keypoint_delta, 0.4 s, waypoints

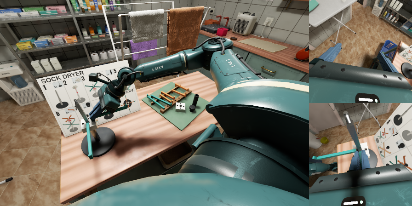R -241 373 327, -70 64 -31, -42 -1 91, 8. L -561 225 -137, -63 63 46, 59 0 81, 110. Base. Head -43 44. Camera 554, 0 69 73, 100 0 0

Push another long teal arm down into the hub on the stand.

R495522498502506509509507494 L498501502500500499500500499 B500500500
